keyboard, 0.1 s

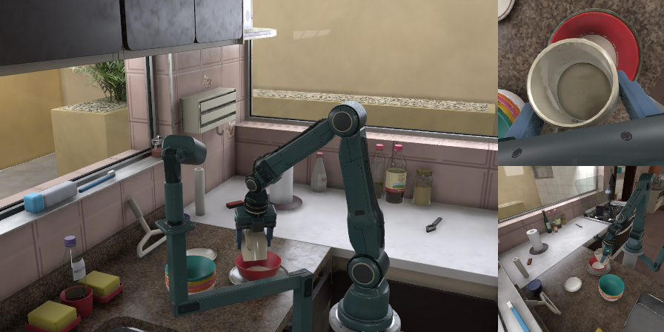R 12 647 1363, -5 96 27, 98 0 19, 76. Camera 782, 0 29 96, 100 0 0

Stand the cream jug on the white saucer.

> a13 f1 w13 i4 q2 j1 x10
